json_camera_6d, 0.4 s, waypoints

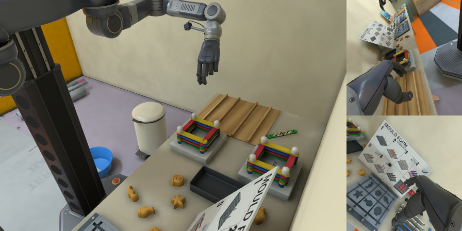R -269 188 361, 7 81 58, 90 20 -38, 96, tips 15 -12 123, 23 106 124, 6 106 125, -10 40 74, -21 38 73. L 123 -149 975, 7 81 58, 32 -57 76, 53, tips 15 -13 124, 24 -81 126, 6 -80 125, -10 -41 66, -21 -39 59. Base. Camera 1397, -7 -81 -58
{"right": {"position": [-0.269, 0.188, 0.361], "rotation": [0.430, -0.551, 0.716, 0.901, 0.202, -0.385], "gripper": 0.096, "thumb": [0.015, -0.012, 0.123], "index": [0.023, 0.106, 0.124], "middle": [0.006, 0.106, 0.125], "ring": [-0.010, 0.040, 0.074], "little": [-0.021, 0.038, 0.073]}, "left": {"position": [0.123, -0.149, 0.975], "rotation": [-0.945, -0.130, 0.300, 0.318, -0.572, 0.756], "gripper": 0.053, "thumb": [0.015, -0.013, 0.124], "index": [0.024, -0.081, 0.126], "middle": [0.006, -0.080, 0.125], "ring": [-0.010, -0.041, 0.066], "little": [-0.021, -0.039, 0.059]}, "base": [0.000, 0.000, 0.000]}

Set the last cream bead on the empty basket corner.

{"right": {"position": [-0.269, 0.196, 0.357], "rotation": [0.437, -0.549, 0.712, 0.897, 0.208, -0.391], "gripper": 0.087, "thumb": [0.015, -0.001, 0.124], "index": [0.023, 0.092, 0.125], "middle": [0.006, 0.095, 0.125], "ring": [-0.010, 0.041, 0.066], "little": [-0.021, 0.039, 0.059]}, "left": {"position": [0.123, -0.149, 0.975], "rotation": [-0.945, -0.131, 0.299, 0.318, -0.571, 0.757], "gripper": 0.053, "thumb": [0.015, -0.013, 0.124], "index": [0.024, -0.081, 0.126], "middle": [0.006, -0.080, 0.125], "ring": [-0.010, -0.041, 0.066], "little": [-0.022, -0.039, 0.059]}, "base": [0.000, 0.000, 0.000]}
